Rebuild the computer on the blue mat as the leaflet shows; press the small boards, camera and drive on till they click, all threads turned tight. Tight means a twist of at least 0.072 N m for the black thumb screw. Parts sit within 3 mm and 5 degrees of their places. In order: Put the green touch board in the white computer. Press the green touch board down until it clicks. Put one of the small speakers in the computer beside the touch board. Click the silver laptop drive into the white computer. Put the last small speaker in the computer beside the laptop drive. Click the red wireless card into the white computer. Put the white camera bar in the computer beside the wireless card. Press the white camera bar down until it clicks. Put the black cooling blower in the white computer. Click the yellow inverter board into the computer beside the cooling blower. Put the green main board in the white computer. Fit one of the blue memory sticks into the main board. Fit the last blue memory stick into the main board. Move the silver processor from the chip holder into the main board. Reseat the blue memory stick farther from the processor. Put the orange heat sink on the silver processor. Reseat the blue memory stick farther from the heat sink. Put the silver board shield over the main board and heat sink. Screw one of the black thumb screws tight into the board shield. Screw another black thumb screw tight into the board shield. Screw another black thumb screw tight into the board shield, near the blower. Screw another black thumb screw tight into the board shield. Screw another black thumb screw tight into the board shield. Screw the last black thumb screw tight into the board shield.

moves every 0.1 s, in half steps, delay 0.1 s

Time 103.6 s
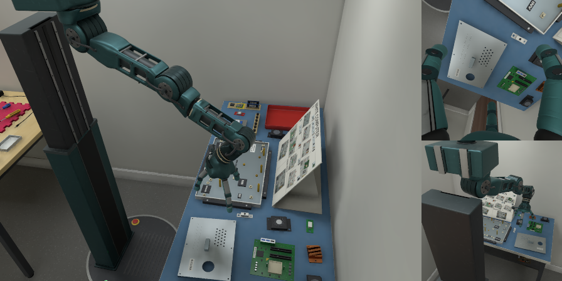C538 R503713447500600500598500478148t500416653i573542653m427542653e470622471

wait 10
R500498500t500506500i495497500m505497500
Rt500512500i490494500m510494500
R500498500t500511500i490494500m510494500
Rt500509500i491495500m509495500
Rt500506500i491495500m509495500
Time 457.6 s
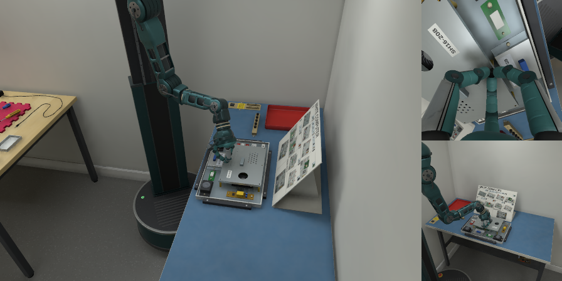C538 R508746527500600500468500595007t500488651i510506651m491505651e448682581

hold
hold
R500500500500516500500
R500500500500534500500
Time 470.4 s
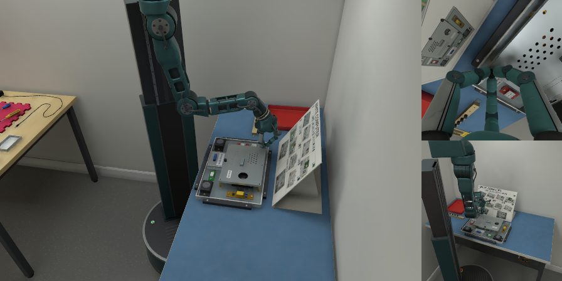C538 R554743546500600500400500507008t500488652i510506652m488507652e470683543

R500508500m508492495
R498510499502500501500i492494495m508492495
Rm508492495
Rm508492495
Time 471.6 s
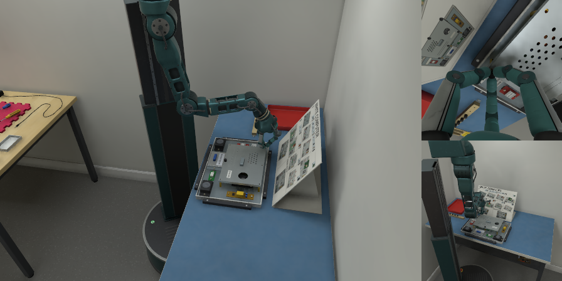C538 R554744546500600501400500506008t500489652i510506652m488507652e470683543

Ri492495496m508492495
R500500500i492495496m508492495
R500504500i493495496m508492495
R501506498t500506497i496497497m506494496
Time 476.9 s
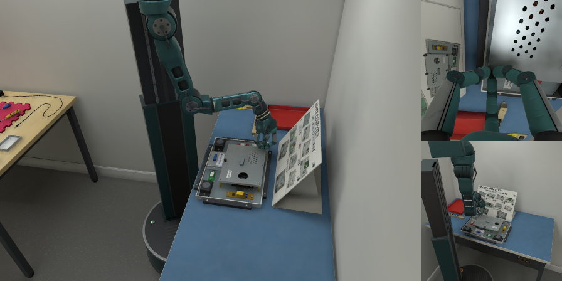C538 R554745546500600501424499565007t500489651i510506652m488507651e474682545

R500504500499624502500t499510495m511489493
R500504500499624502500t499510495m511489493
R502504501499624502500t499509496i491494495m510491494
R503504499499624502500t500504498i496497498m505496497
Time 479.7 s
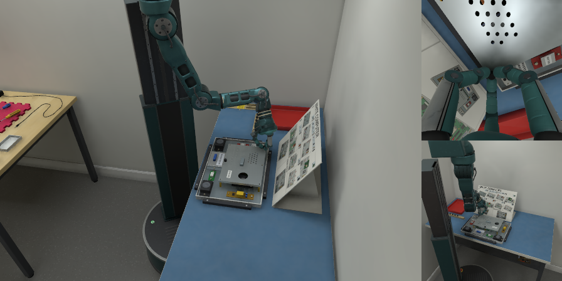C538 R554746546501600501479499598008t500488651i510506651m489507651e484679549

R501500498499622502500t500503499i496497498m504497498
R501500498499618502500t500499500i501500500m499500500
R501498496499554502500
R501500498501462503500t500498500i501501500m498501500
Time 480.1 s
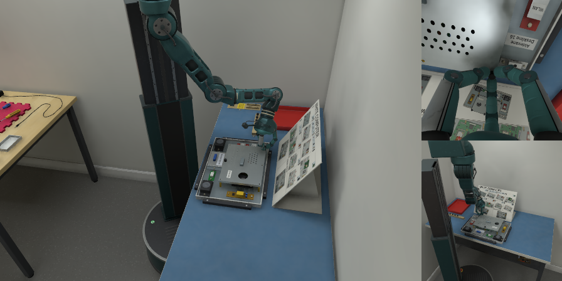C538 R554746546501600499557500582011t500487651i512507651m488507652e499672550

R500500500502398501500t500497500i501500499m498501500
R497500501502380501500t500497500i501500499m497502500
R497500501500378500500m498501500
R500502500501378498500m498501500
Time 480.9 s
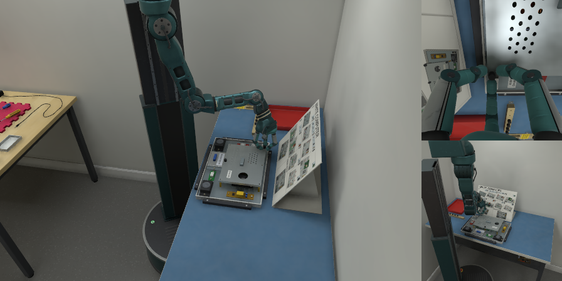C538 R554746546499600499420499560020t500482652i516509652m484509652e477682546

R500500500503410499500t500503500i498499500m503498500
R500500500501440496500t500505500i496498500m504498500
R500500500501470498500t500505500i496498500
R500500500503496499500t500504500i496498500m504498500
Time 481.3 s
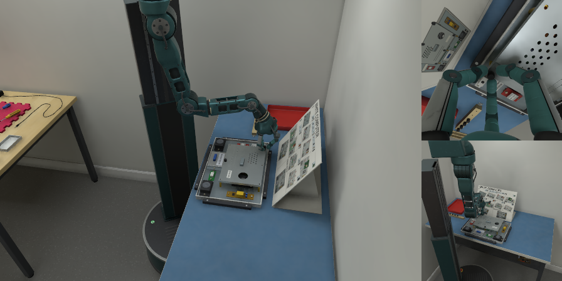C538 R554746546500600499400500510016t500485653i514508652m486508652e471683544

R500502500502522501500t500502499i499499499m503499499
R498502499500556500500t500504497i495497497m507496496
R500502500500584500500t500506497i493496496m509495495
R500500500500602500500t500507496i493496496m509495495
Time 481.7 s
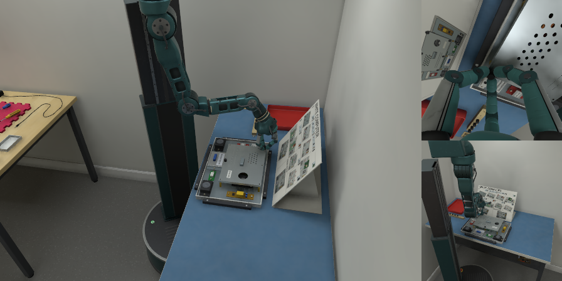C538 R553746546500600500406500533010t500486652i511506651m488507652e471683544

R500498500499614502500t500508496i493496496m510494495
R502498501499620502500t500509496i492495496m511494494
R503500499497622501500
R497500497499624502500i489493494m508495496
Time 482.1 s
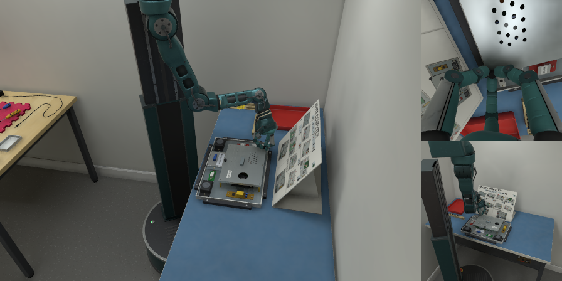C538 R554746546500600501458499591009t500486652i512507652m491505651e480681548

R493502497499624502500i488492493m505497497
R494502498499624502500t500502499i495497497m502498499
R496500499501622503500t500497501i501500500m501500500
R496500499501588503500t500496501i502501501m499500500
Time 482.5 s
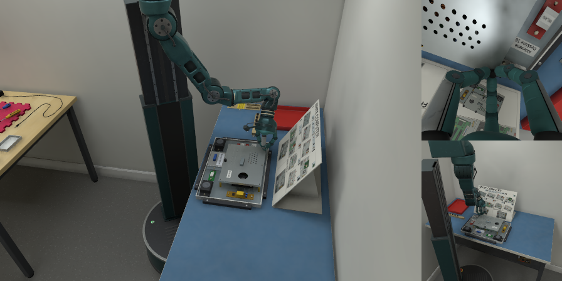C538 R554746546501600500542500591009t500488651i513507652m490506651e496674550

R498500499499542502500i502501500
Rt500496500i502501500m499501499
Rt500494501i503502500m498501499
Rt500494501m497501499
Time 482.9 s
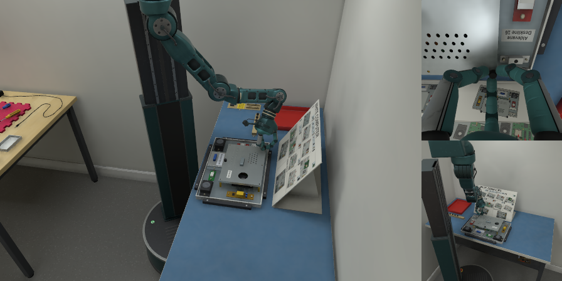C538 R554746546500600500567500574014t500485652i515509652m488507651e503670550

R500500500t500495501i501501500
R502500501500466500500t500496501
R502502501500418500500
R500502500501386498500t500498500
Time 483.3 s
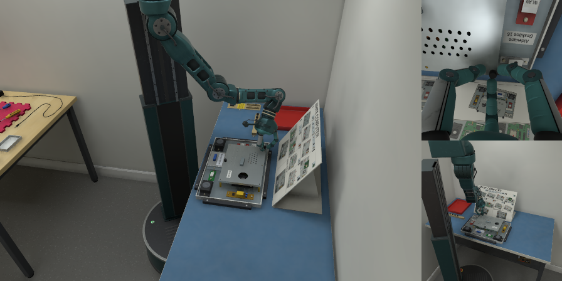C538 R554746546500600500554500584021t500480652i517510652m486508650e502671550

R498502499501378498500m501500500
R498502499500378500500
R500502500500376500500
R500502500501376498500t500500501
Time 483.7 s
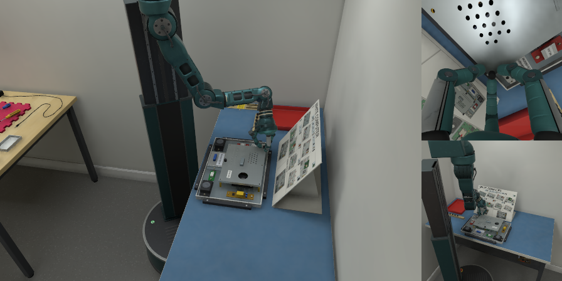C538 R554746546499600500473499596021t500479652i517510652m487508650e488678549

R500502500501378496500
R499500497501384496500t500502500
R499500497501392498500
R501500498501408496500t500505499i498499501m499501502
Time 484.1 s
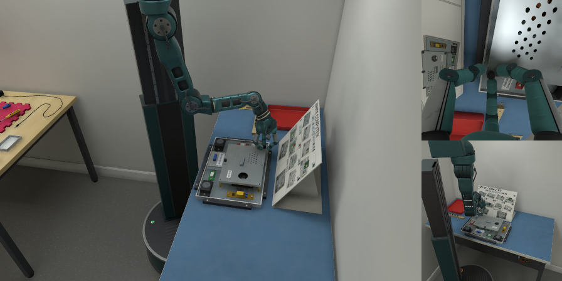C538 R553746546499600500410499544020t500479653i516509652m487508650e474682545

R503500499501438496500t500505500i497498501m496502502
R503500499501470498500t500505500
R502500501500496500500t500504500i496498500
R502502501500522500500t500502499i497498499m504498499
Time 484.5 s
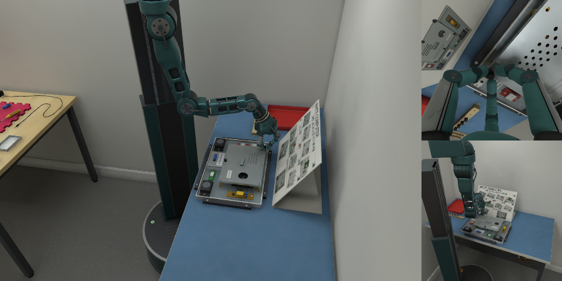C538 R554746546499600500400500508016t500485652i513508652m484509652e470683543

R500502500500556500500t500505497i493496496m510494496
R500500500500584500500t500509496i489494494m514492494
R499500502500602500500t500509496i489494494m513493494
R502500501500614500500t500509496
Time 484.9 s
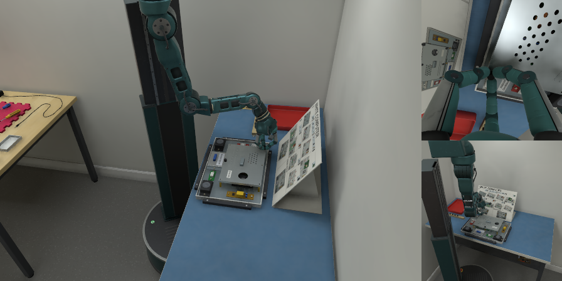C538 R553746546499600500413499549008t500488651i509505650m488507651e473683545

R502498501500622500500
R503500499498624499500
R497500497499624502500i488493493m508495496
R498500499499622502500t500506497i489493494m507496496
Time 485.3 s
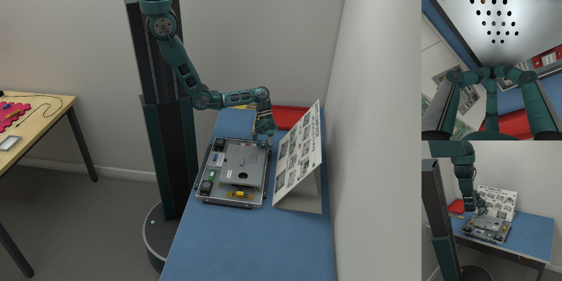C538 R554746546500600500479500598008t500489651i512507652m490506651e484679549

R498500499499622502500t500503498i495497497m504498498
R500500500499620502500t500499500i501500500m501500500
R500500500499554502500t500499500m499500500
R500500500502462501500t500498500i501501500m499501500
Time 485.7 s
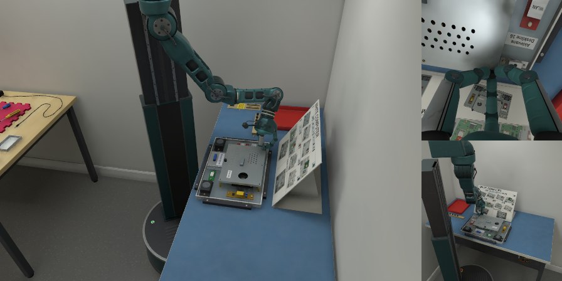C538 R554746546500600500558500582010t500487651i513507652m489506651e499672550

R498502499502398501500t500498500i501501500m498501500
R498500499500376500500t500496500i503502500m497502500
R498500499499374497500t500496500i504502500
R501500498499374497500t500496500
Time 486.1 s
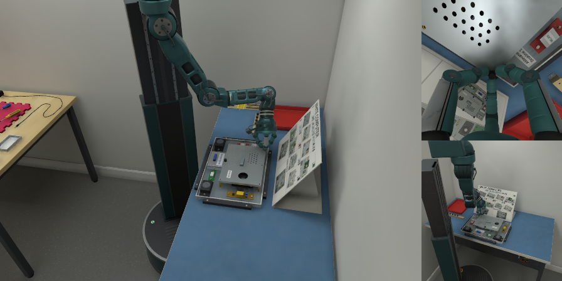C538 R554746546499600501495499600016t500484651i515508652m486508651e492676550

R501500498501374498500t500498500
R500500500501374498500
R501500498500382496500
R501498498500392496500
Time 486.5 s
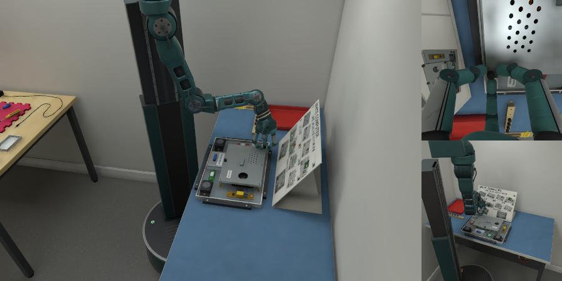C538 R553746546498600501420498561019t500482651i516509651m485508651e477682546

R501498498500408496500t500501501i499500501m501499501
R503498497501438496500t500502501i498499501m502499501
R503500499501470498500t500503501
R503500499501496498500t500504500i497498500m503498500
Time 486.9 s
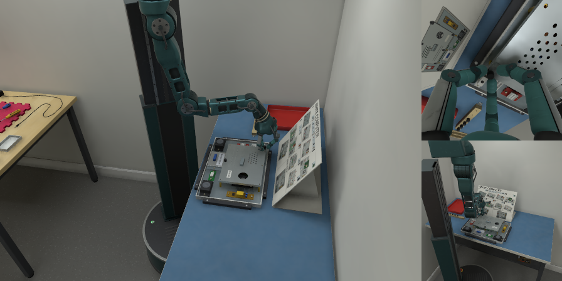C538 R553746546499600500401499510018t500483652i515509652m486508652e471683544

R500500500500520500500t500504500i496498500m500500499
R500500500500556500500m500500499
R500500500500584500500t500501499i498499499m504498498
R500502500500602500500t500505497i495497496m509495496
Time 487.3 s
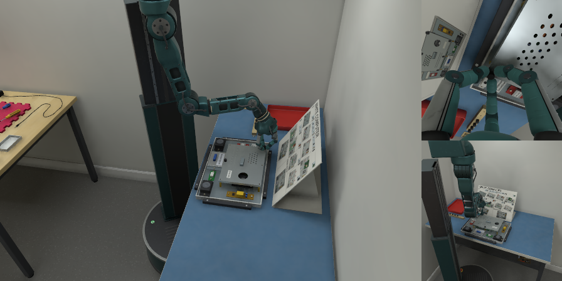C538 R554746546499600500406499533012t500486653i512507652m486508652e471683544

R500502500500614500500t500509495i491495494m513492494
R502500501498622499500t500509495i491495494m513492493
R503498499497624501500i493496496m511493494
R497500497499624502500t500509496i490494495m508495496
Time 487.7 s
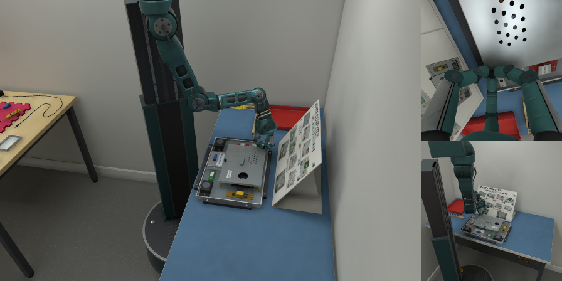C538 R554746547501600501458500591009t500486652i512507651m491505651e480681548

R491500494500624504500i489493494m505497497
R493500497501622503500t500501499i495497497m501499499
R492500499501620503500t500497501i500500499m499500500
R494500500501554503500t500496501i501500500m499501500
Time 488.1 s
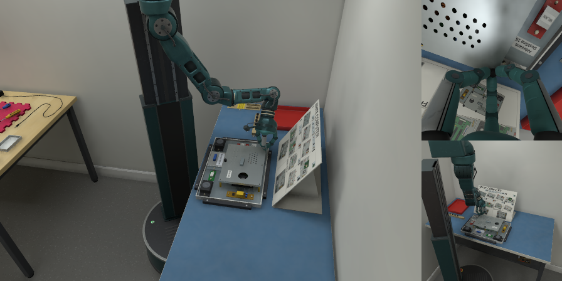C538 R554746546501600500542499591009t500488651i514508651m491505650e496674550

R497502501501462503500t500496501i502501500m499500500
R497502501501398503500t500496500i502501500m499500499
R496500500500378500500t500496500i503502500m498501499
R498500499500376500500t500496500i501501500
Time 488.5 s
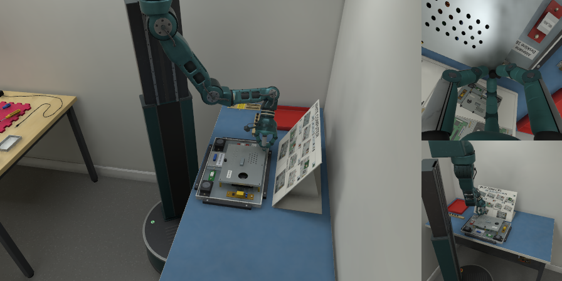C538 R554746546499600500516500599015t500484652i515509651m488507651e495674550

R500500500501374498500i499500500
R500500500501376498500
R498500499501376498500
R500500500501384498500t500500501
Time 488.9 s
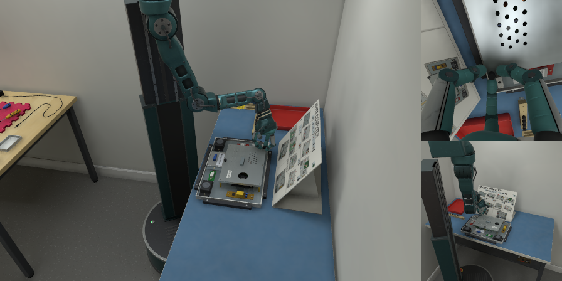C538 R554746546499600500435499576019t500481652i515509651m487508650e480681547

R500500500501392496500m502499500
R503498499501406496500t500502501i499500501m496502502
R505498498501436496500t500505500i499499501
R504498500501466496500t500505500i498499501
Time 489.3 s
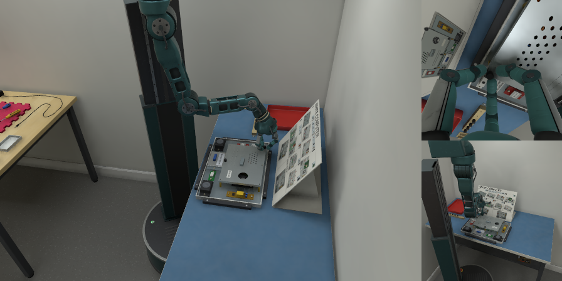C538 R553746546499600500401499516018t500482653i515508651m486508651e471683544

Rt500505500i497498501
Ri497498501
Rt500503499i497498499m504498499
Rt500506496i493496495m509495496
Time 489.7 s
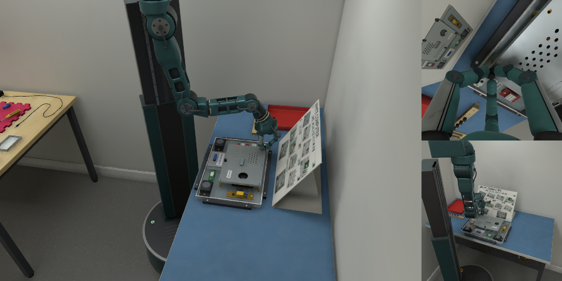C538 R554746546500600500400500506014t500486653i512507653m483510652e470683543

R500502500500502500500t500510494i489493492m514492493
R500500500500508500500t500510495
R500498500500524500500t500507496i493496496m507496496
R499498502500556500500t500507497
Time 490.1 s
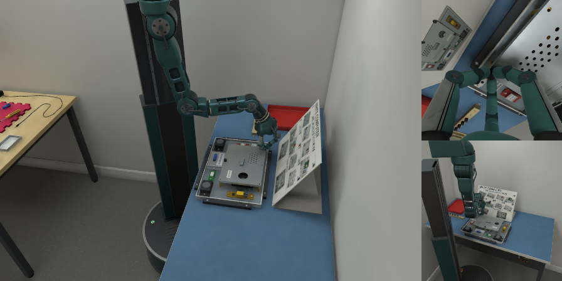C538 R554746546500600500401500511008t500488651i509505650m488507650e470683543

R499500502500584500500
R499500502500604500500t500508496i492495496m508495496
R500500500500614500500t500510495i491494494m510494495
R502498501499622502500t500511494i489493493m512493493
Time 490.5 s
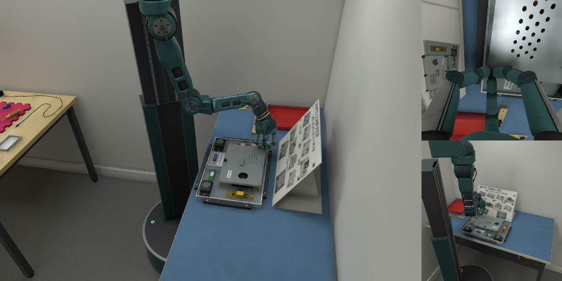C538 R553746546500600501424499565008t500488651i509505650m488507650e474682545

R502498501499624502500m512493494
R496500499499624504500i486491492m508495495
R491500496499624504500t500511494i486491492m504498498
R494500498499624502500t500503499i494496497m502499499
